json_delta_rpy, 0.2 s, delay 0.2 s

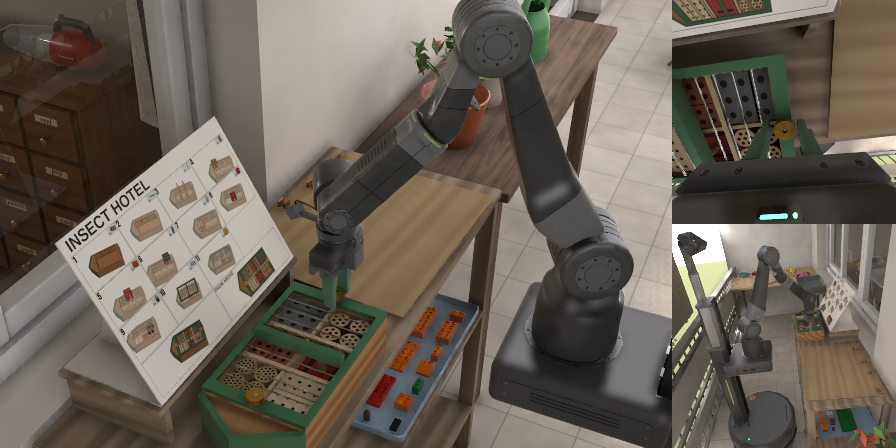R 455 129 942, 0 0 -100, -7 -100 0, 37. Base. Camera -94 1282 1995, 35 -74 -58, -90 -43 0

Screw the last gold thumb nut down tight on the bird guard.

{"arm": {"position": {"x": -0.3, "y": -0.6, "z": -0.5}, "rotation": {"roll": -0.1, "pitch": 0.1, "yaw": 0.1}, "grip": 0.19}}
